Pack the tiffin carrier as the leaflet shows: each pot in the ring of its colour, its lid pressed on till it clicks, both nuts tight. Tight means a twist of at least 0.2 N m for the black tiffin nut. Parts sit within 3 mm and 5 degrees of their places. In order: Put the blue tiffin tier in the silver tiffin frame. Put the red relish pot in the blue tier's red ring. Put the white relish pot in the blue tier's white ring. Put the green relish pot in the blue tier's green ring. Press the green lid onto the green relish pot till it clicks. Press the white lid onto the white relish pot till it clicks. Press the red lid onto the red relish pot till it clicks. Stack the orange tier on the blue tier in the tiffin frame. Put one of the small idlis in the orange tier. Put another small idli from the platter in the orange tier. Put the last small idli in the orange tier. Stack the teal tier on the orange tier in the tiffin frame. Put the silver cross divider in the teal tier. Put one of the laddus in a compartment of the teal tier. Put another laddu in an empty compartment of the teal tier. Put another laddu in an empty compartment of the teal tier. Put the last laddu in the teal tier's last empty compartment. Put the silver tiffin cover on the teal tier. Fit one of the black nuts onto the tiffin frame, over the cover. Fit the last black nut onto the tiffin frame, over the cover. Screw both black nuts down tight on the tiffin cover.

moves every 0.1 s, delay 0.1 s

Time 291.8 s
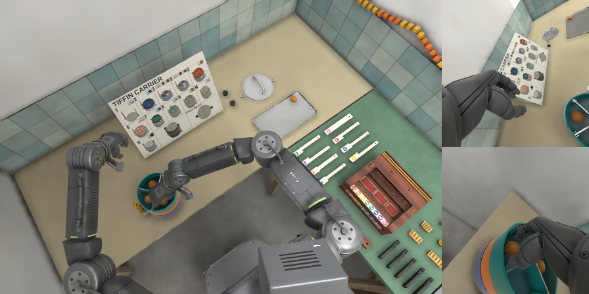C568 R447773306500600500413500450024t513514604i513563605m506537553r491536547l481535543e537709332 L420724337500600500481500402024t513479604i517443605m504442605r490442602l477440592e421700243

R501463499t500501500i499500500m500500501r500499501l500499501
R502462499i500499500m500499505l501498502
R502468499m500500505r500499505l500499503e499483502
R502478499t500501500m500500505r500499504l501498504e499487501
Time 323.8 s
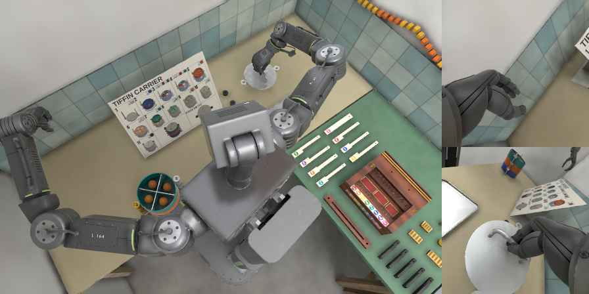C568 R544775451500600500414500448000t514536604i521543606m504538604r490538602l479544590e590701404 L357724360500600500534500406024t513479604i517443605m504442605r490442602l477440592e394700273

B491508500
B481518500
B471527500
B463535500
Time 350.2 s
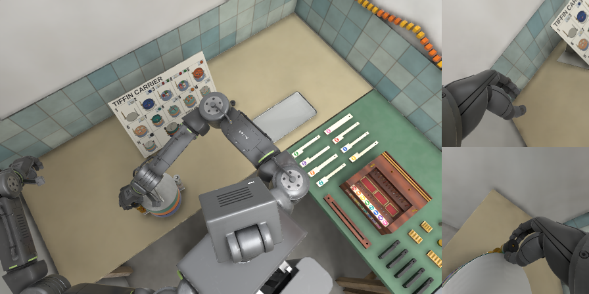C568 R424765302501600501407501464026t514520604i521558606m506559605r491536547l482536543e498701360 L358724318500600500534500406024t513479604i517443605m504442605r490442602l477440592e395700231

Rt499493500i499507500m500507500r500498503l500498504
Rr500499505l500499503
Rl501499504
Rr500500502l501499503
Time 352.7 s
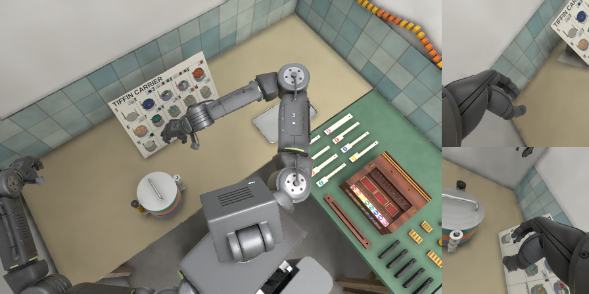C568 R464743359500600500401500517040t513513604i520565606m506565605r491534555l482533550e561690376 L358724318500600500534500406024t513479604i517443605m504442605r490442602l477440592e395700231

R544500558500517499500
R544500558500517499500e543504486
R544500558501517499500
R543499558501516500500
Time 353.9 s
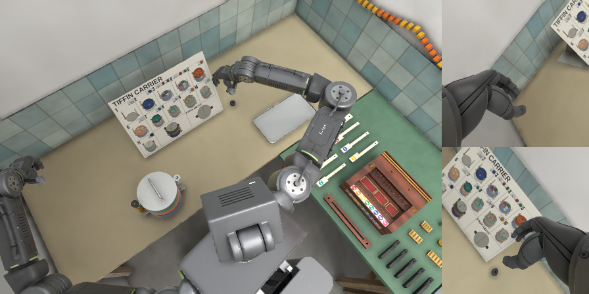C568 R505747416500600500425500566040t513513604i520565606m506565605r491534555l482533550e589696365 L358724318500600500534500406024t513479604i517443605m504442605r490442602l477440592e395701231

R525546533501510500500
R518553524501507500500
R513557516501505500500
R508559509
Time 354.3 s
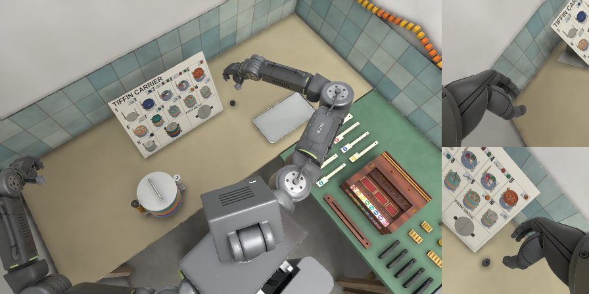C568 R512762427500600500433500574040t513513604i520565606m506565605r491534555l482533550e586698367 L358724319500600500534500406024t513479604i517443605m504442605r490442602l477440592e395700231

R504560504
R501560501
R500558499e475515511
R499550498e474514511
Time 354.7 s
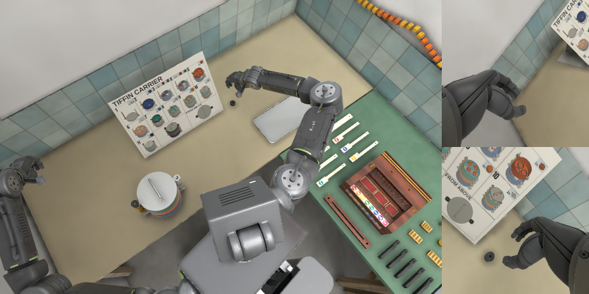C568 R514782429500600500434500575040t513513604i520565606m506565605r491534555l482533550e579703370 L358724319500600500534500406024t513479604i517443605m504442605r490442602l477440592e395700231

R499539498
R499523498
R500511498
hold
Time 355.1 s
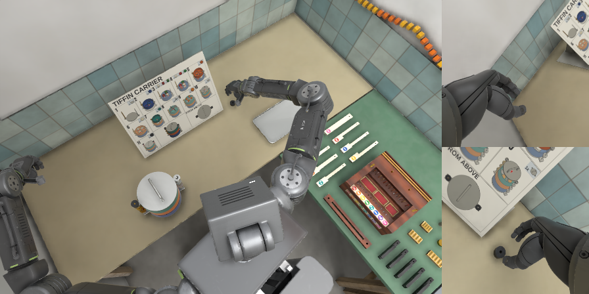C568 R514794429500600500434500575040t513513604i520565606m506565605r491534555l482533550e575705372 L358724319500600500534500406024t513479604i517443605m504442605r490442602l477440592e395700231

hold
hold
hold
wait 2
R499499497
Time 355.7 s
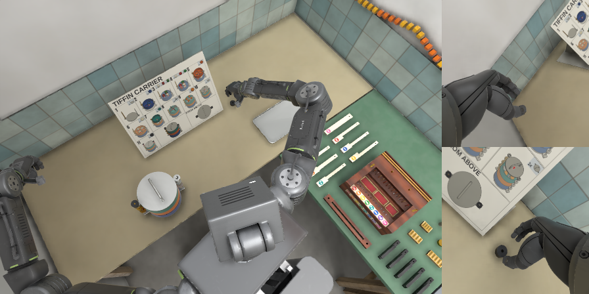C568 R514795429500600500434500575040t513513604i520565606m506565605r491534555l482533550e574706372 L358724319500600500534500406024t513479604i517443605m504442605r490442602l477440592e395700231

R498499497
hold
hold
hold
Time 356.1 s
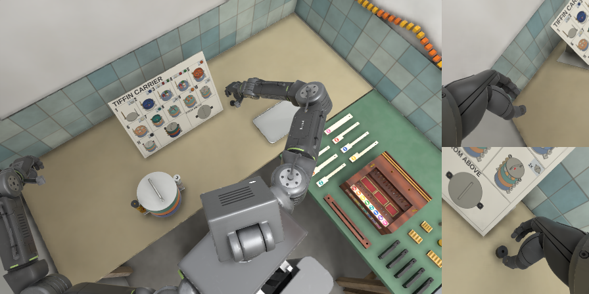C568 R514795429500600500434500575040t513513604i520565606m506565605r491534555l482533550e574706372 L358724318500600500534500406024t513479604i517443605m504442605r490442602l477440592e395700231

hold
R501504498
R501510497500501500500
R501516497
R501519498
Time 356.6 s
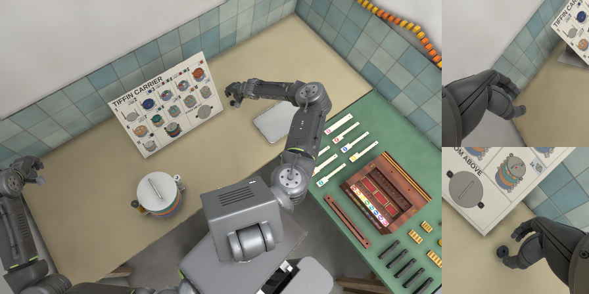C568 R514797428500600500434500575040t513513604i520565606m506565605r491534555l482533550e573707372 L358724318500600500534500406024t513479604i517443605m504442605r490442602l477440592e395700231

R501518498
R500515498
hold
hold
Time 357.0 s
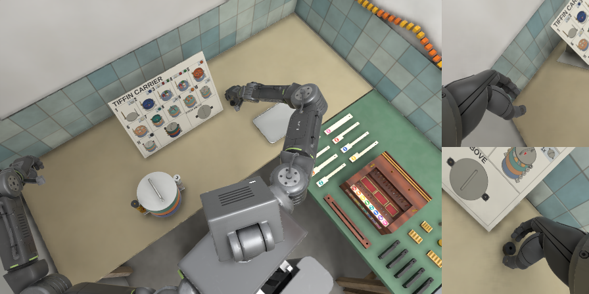C568 R514803428500600500434500575040t513513604i520565606m506565605r491534555l482533550e571710372 L358724319500600500534500406024t513479604i517443605m504442605r490442602l477440592e395700231

hold
R500500499
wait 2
Rt500505500i500494500m500495500
hold
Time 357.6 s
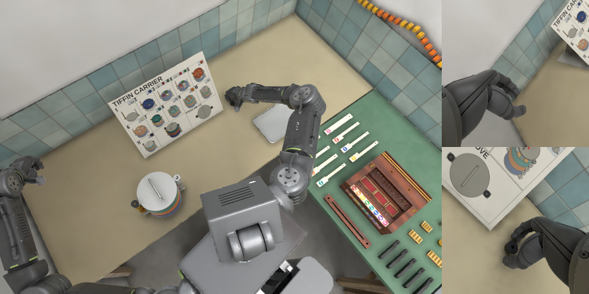C568 R514803428500600500434500576039t513513604i520565606m506565605r491534555l482533550e571710373 L358724318500600500534500406024t513479604i517443605m504442605r490442602l477440592e395700231

Rt500505500i500494500m500495500
Rt500504500i500494500m500495500
Rt500504500i500494500m500495500
Rt500504500i500494500m500495500
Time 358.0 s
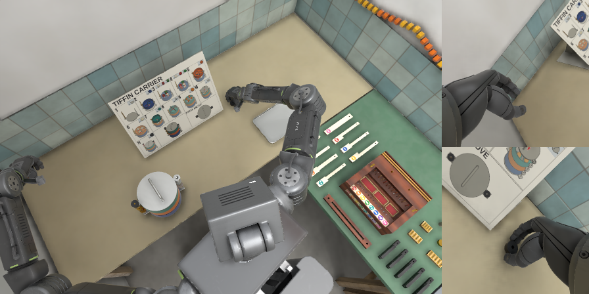C568 R514803428500600500434500575026t513519604i520557606m506558605r491534555l482533550e571710373 L358724318500600500534500406024t513479604i517443605m504442605r490442602l477440592e395700231

Rt500501500m500495500
Rt500499500i500499499m500495500
Rt500505499i500496499m500499500
Rt501511498i499495499m500499499r500500498l501500499
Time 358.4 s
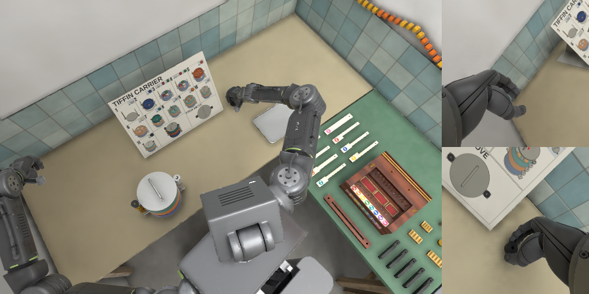C568 R514803428500600500434500575023t513518605i520554605m506554606r491534555l482533550e571710373 L358724318500600500534500406024t513479604i517443605m504442605r490442602l477440592e395700231

Rt501512498l501500498
Rt501510498m499497499r500500498
R500496498t501510498i499493498m499495498r500500498l501500498
R500491498r500500498l501500498
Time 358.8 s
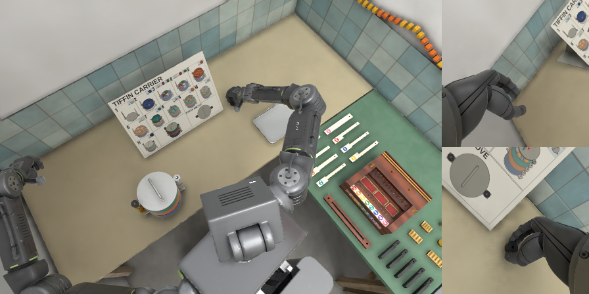C568 R514803428500600500434500575021t513521605i520554606m505555605r492534553l482533548e571710373 L358724318500600500534500406024t513479604i517443605m504442605r490442602l477440592e395700231

R500481498r500500498
R500468496500499500500t501511498r500500498l500500498
R496456490500497500500r500500498l500500498
R490448479500493500500t501512497i499493498r500500498
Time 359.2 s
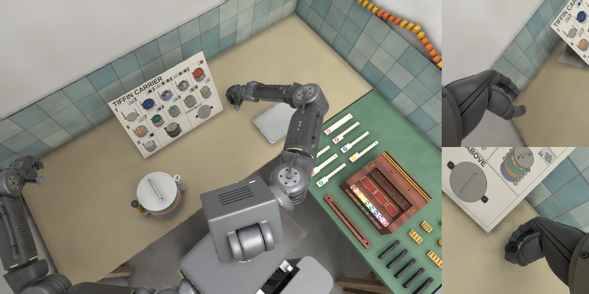C568 R514797428500600500434500575020t513521605i520553606m505554605r492534551l483533546e575706371 L358724319500600500534500406024t513479604i517443605m504442605r490442602l477440592e395700231

R483449467500489500500t501513496i499492497m500495498r500500498l500501498
R476456455500485500500r500501498
R472466447500482500500i499492498
R469473442499480500500t501513497r500501499l500501499
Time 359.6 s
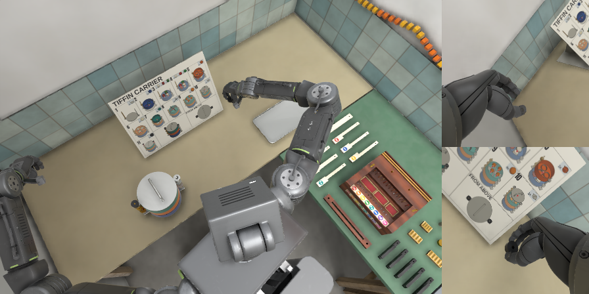C568 R508781418500600501426499567020t512521604i520553605m505554605r492534548l482534544e583701368 L358724318500600500534500406024t513479604i517443605m504442605r490442602l477440592e395700231

R468478439499479500500e501492501
R467479438499478500500e497492502
R467480437499478500500e493494504
R467481437499478500500t502513497r500501499l500501500
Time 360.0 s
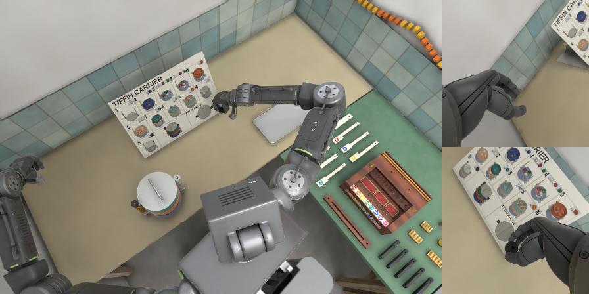C568 R497774399500600501412500548020t512521604i521553606m505554605r492535548l482534543e584699368 L358724318500600500534500406024t513479604i517443605m504442605r490442602l477440592e395700231

R467481437499479500500
R467481438500479500500
R467481438500479500500
R467480438499478500500
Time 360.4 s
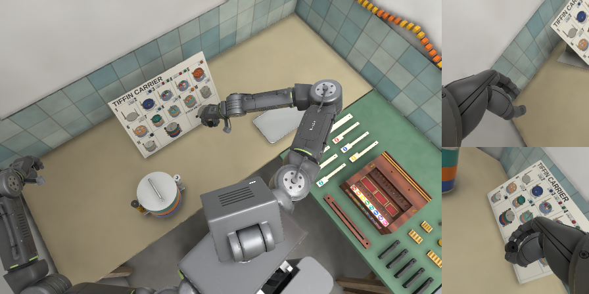C568 R487768379500600501403500526020t512521604i521553606m505554605r492536547l482535543e579698371 L358724318500600500534500406024t513479604i517443605m504442605r490442602l477440592e395700231

R467480438499478500500
R467480438499479500500e460491514 Le500500502
R467481438500479500500e456488514
R468481438500479500500
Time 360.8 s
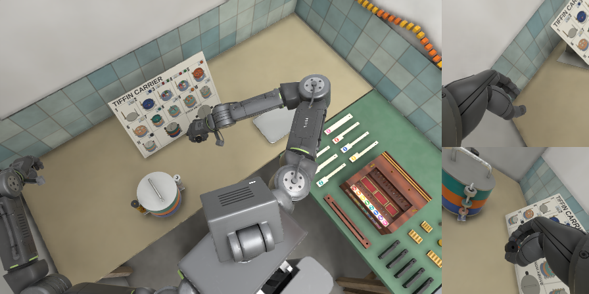C568 R476761359500600501400500502020t512521604i521553606m505554605r492536547l482535543e567696375 L358724318500600500534500406024t513479604i517443605m504442605r490442602l477440592e395700231

R468481438499479500500
R468481438499479500500
R470485442499480500500
R473494448499482500500e447495501
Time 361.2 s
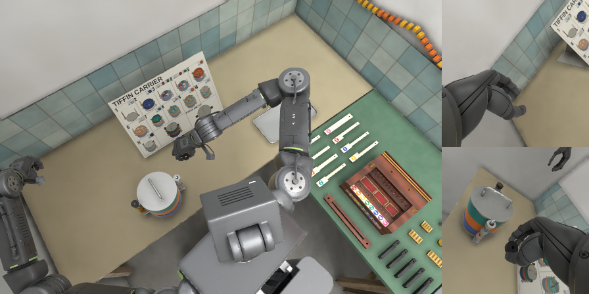C568 R465755339501600501402501479020t512521604i521553606m505554605r492536547l482535543e550693378 L358724318500600500534500406024t513479604i517443605m504442605r490442602l477440592e395700231

R480505460499486501500e458501499
R488515476
R496517488
R500513496
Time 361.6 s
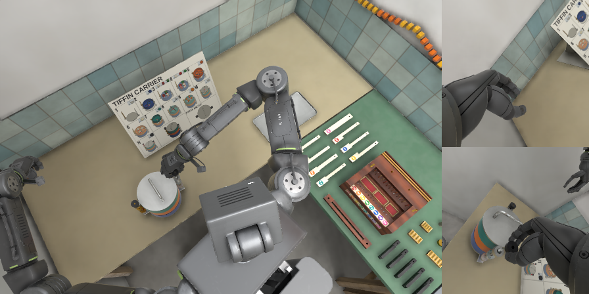C568 R458757327501600500407501464020t512521604i521553606m505554605r492536547l482535543e539694377 L358724318500600500534500406024t513479604i517443605m504442605r490442602l477440592e395700231

Ri498491497
hold
hold
hold
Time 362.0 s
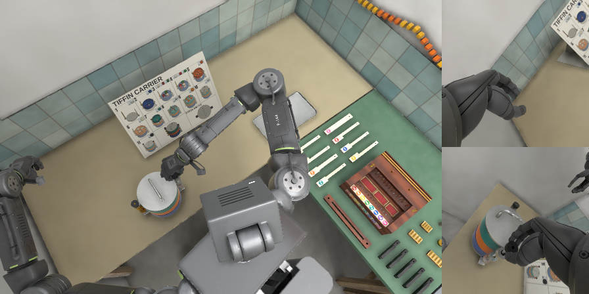C568 R458760327500600500407500464020t512521604i520553606m505554605r492536547l482535543e539695377 L358724318500600500534500406024t513479604i517443605m504442605r490442602l477440592e395700231

hold
hold
hold
R502499500
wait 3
R502502499
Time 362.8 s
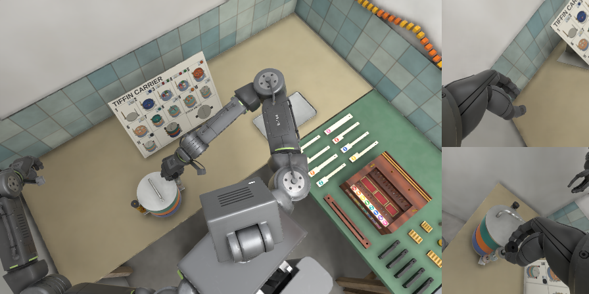C568 R458759327500600500407500464020t512521604i520553606m505554605r492536547l482535543e539695377 L358724318500600500534500406024t513479604i517443605m504442605r490442602l477440592e395700231

R502505499499500499500
R502507499
R502508500
R501508500
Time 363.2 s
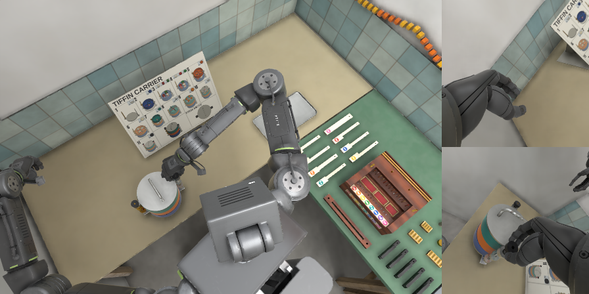C568 R459761327501600499407501464020t512521604i520553606m505554605r492536547l482535543e539697377 L358724318500600500534500406024t513479604i517443605m504442605r490442602l477440592e395700231

R501508500
R501508499t503514497m501496499
R502508499
hold
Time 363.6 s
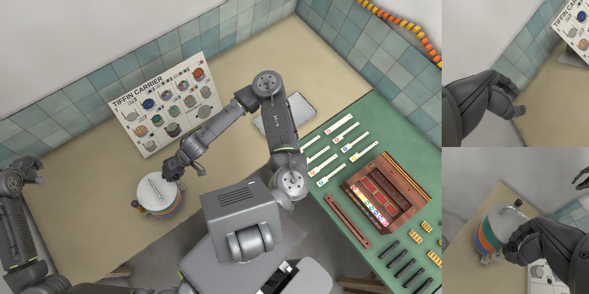C568 R459764327501600499407501464020t513521605i520553606m506555605r492536547l482535543e538698377 L358724318500600500534500406024t513479604i517443605m504442605r490442602l477440592e395700231

hold
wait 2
Li500498500
Lt499507502i501491502m500495501r500504498l500501500
Lt499518502i501482502m500484502r501518487l502512496
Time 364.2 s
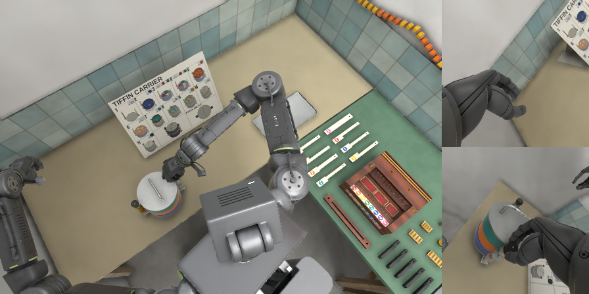C568 R458765327501600499407500464020t513522605i520553606m506555605r492536547l482535543e538699377 L358724318500600500534500406025t513480604i517441606m504442605r490442602l477440592e395700231

Lt500525500i502475499m501475501r501523473l505524483
Lt500523497i502478497m502475499r502518462l505524469
Lr501506470l503512466
Lt500507498m501492498r500501486l501503479
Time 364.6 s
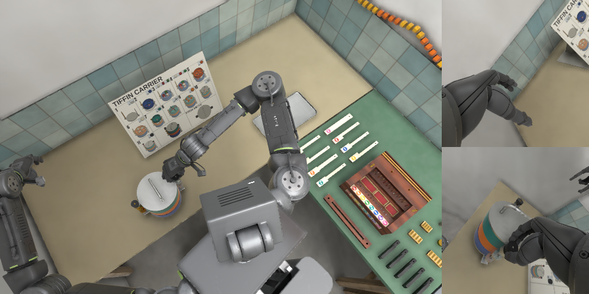C568 R458765327501600499407500464020t513522605i520553606m506555605r492536547l482535543e538699377 L358724318500600500534500406079t513506604i520413605m505415606r491467566l483467567e395700231

Lr500500497
Lr500500498l500500498
Ll500500498
L503499499t500493501i500505501m500504500r500500497l500500497
L510502498500498500500t500487501i500511501m500509500r500500498
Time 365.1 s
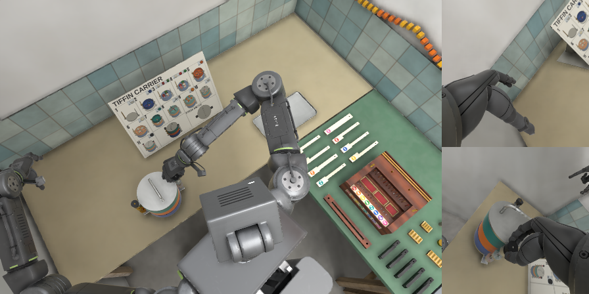C568 R458765327501600499407500464020t513522605i520553606m506555605r492536547l482535543e538699377 L358724318500600500534500406080t513509604i520412605m505411605r492467557l482467551e395700231

L520506495499495500500t500485501i500514501m500513501
L536512491498491499500t500487500i500512500m500513500
L551517487498488499500t500488500i500511500m500512500
L562521485497486498500t500493500i500505500m500511500e501504473
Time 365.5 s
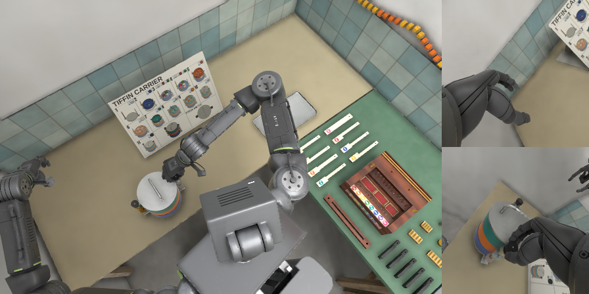C568 R458765327501600499407500464020t513522605i520553606m506555605r492536547l482535543e538699377 L367728316501600499542498409050t513491604i520429606m505427605r492467556l482467550e395702225

L567523484497485498500t500496500i500505500m500505500e501496476
L569523483497484498500i500501500m499500500e500485482
L569524483497484497500t500494500i500503500m500501500r500499499l500500499e500481490
Re499501500 L569524482497484497500t500499500m500502500r500499500l500499500e500479498
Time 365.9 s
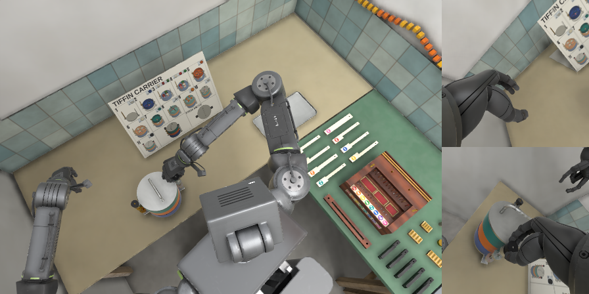C568 R458765327501600499407500464020t513522605i520553606m506555605r492536547l482535543e538699377 L389735311502600496557496418041t513486604i520433606m505432605r492466555l482467550e396699218

L569524483497484497500t500497500i500503500m500503500e500477508
L569524482496484497500t500502500i500501500m500501500l500500501e499475515
L566525483496484497500e499477524
L558527485497486497500i500499500e500477528
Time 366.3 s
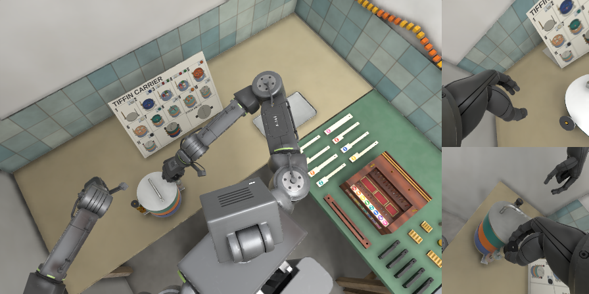C568 R458765327501600499407500464020t513522605i520553606m506555605r492536547l482535543e538699377 L411743306506600494571491430038t512486604i520435606m505434605r492466556l482467550e396692221

L547530487498489498500e501484530
L531531491498493498500e502488526
L518529495e502492521
L508520497e501496512
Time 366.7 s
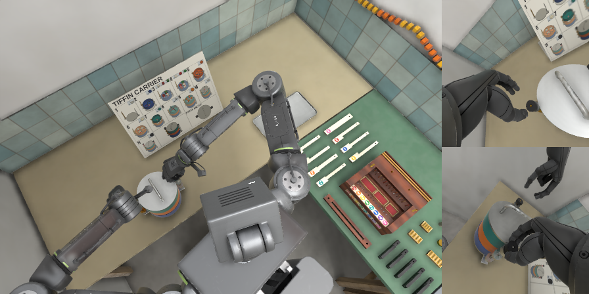C568 R459765327501600499407500464020t513522605i520553606m506555605r492536547l482535543e538699377 L423754303509599493577488437040t512487604i520434606m505434605r492466556l482467550e396687230

L503510498e501498506
hold
Rt504513496m499494498 L501501499
hold
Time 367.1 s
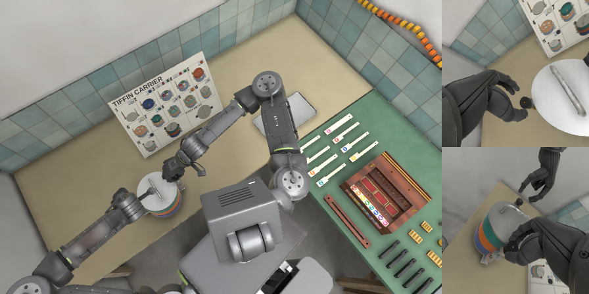C568 R459765327501600499407500464020t513522604i520553606m505555605r492536547l482535543e538699377 L424756302510599492577488437040t512487604i520434606m505434605r492466556l482467550e396687231

hold
hold
hold
L502499501
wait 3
